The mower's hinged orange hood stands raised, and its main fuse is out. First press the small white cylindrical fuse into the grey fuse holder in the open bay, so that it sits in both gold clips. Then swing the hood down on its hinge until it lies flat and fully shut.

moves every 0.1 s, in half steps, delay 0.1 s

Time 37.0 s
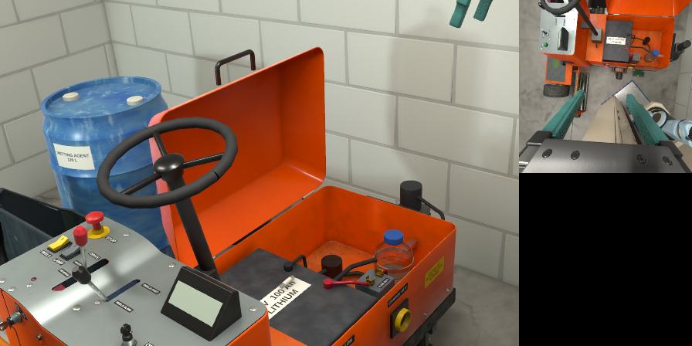C527 R581569510471595510564512576080e651553563

hold
R495504503
R488514509503498503500
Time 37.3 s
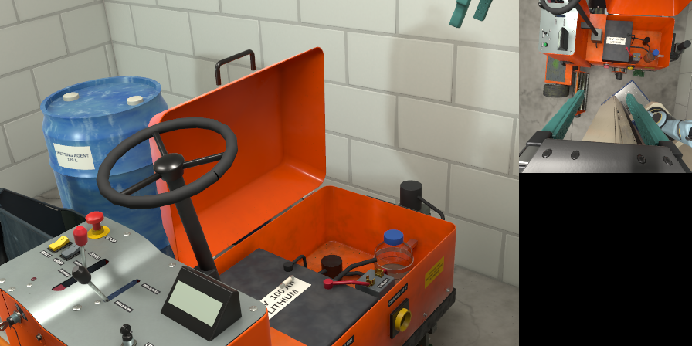C527 R581569510471595510564512576080e651553563

R471532519506496507500
R453550531508494510500
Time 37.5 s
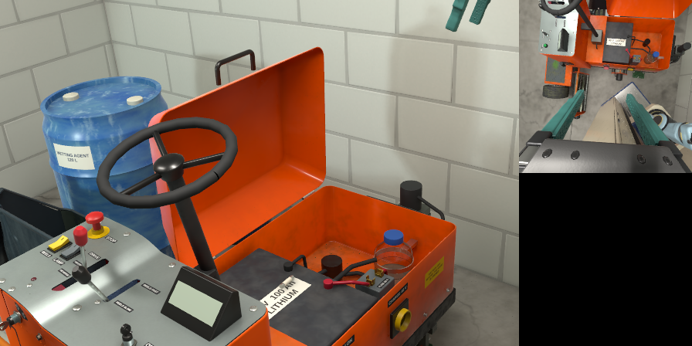C527 R579572512469594511563512576080e650554564

R440562536511492512500
R434570537512490516500
